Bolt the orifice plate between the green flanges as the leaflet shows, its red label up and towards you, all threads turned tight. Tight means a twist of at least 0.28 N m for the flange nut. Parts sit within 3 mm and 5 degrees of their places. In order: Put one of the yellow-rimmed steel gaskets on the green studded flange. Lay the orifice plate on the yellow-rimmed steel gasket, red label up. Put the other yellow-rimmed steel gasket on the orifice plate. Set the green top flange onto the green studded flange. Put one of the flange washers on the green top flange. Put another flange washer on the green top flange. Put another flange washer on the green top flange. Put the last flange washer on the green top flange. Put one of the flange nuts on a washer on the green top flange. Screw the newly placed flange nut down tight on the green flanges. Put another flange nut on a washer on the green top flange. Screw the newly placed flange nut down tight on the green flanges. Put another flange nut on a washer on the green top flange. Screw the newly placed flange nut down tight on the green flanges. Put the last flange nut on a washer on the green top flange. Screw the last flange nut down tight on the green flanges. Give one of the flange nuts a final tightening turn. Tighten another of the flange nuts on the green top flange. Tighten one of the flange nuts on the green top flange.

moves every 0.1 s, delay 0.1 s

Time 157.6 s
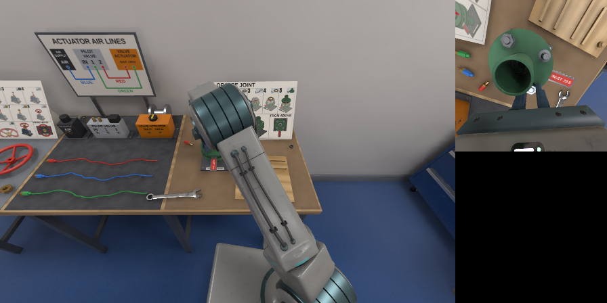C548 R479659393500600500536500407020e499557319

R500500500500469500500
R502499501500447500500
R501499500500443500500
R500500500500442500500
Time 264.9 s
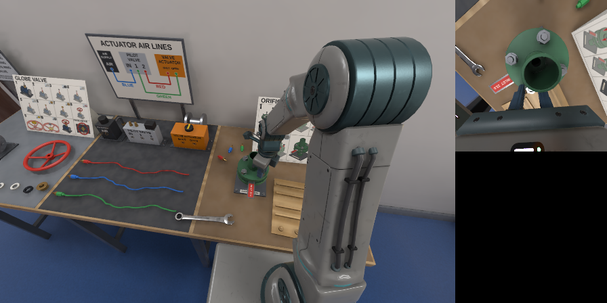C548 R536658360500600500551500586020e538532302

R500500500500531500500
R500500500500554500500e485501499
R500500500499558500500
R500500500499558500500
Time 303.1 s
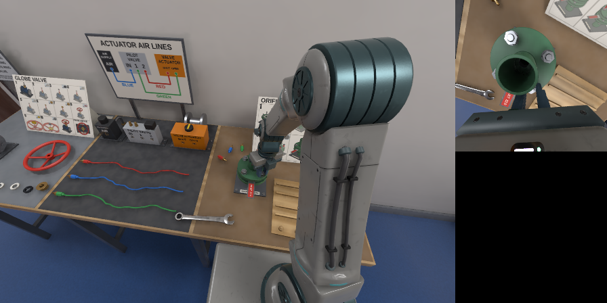C548 R536660360500600500593500537019e535533303

R500500500500521500500
R500500500500527500500
R500500500500527500500
R500500500500518500500
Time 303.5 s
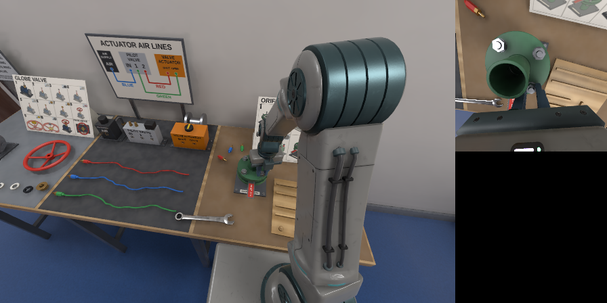C548 R536660360500600500600500509019e534533303

hold
hold
R500500500500501500510
R500500500500501500508
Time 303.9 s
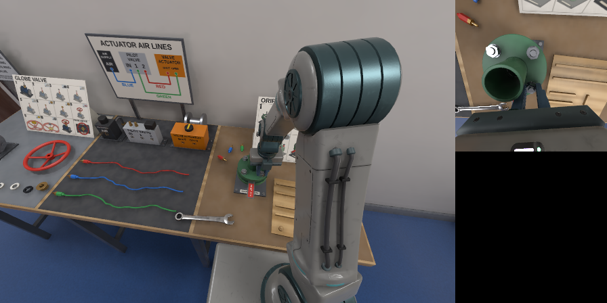C548 R536660360501600500600499499020e533533303

hold
hold
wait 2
R499491499
R498483498
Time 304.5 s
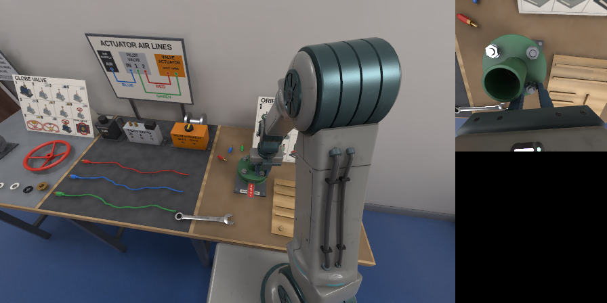C548 R536660360501600500600499498027e532533303

R492482494500503500500
R486487489500508500500
R480493487500511500500
R478496488500512500500
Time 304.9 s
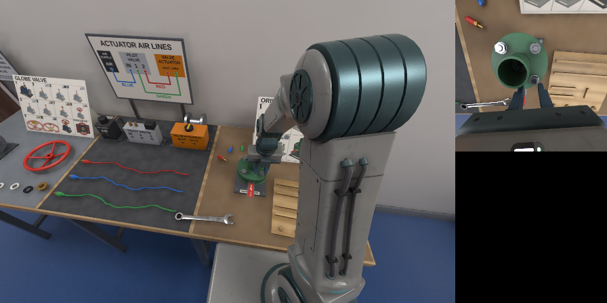C548 R533653357501600500600499493027e532530296

R478499497499512500500e488501497
R479501507499512501500e485504505
R480504516500512501500e485507513
R484507519500512500500
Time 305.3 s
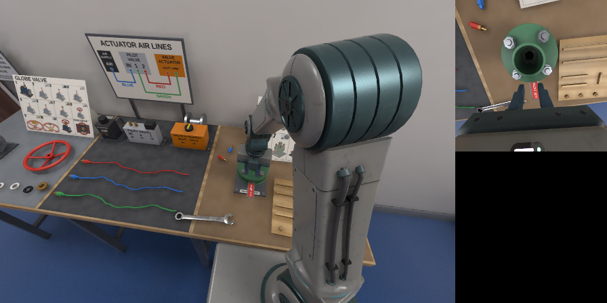C548 R524652356500600500597500475027e528530294

R489511516500509500500
R494514509500505500500
R498513503
R500510501501501500500
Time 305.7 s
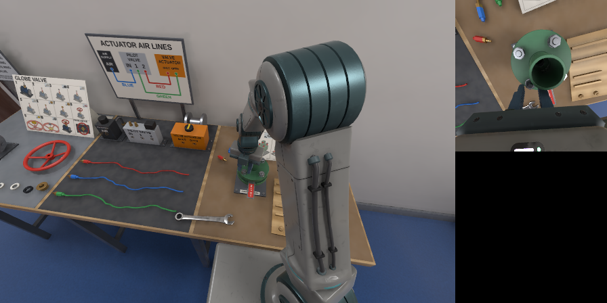C548 R519657362500600500593499463027e523534301

R500506500
hold
hold
hold
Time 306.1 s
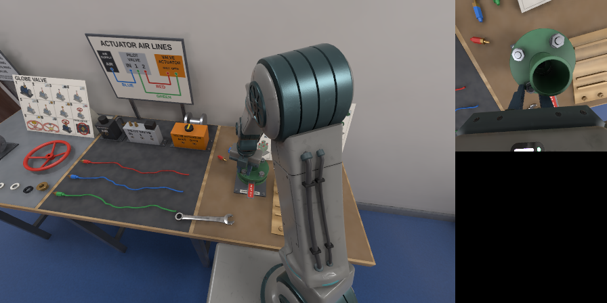C548 R519660362500600500593500462027e522535303

R500500500500500500473
hold
hold
hold
R500500500500505500500
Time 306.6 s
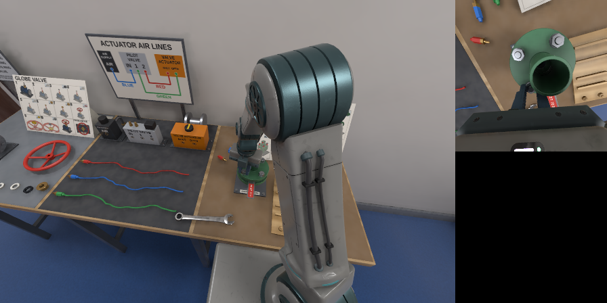C548 R519660362500600500592500462019e522535303

R500500500499514500500
R500500500499520500500
R500500500500523500500
R500500500501519500500
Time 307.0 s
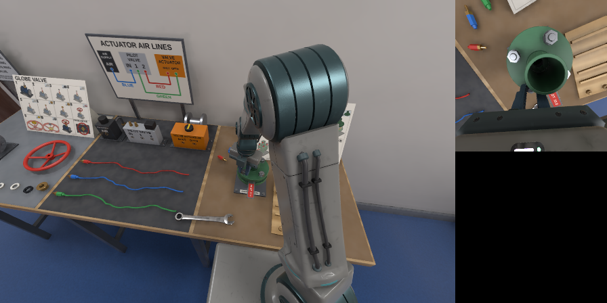C548 R519660362501600500585499448019e521535303

R500500500500511500500
hold
hold
R501500500500500500510
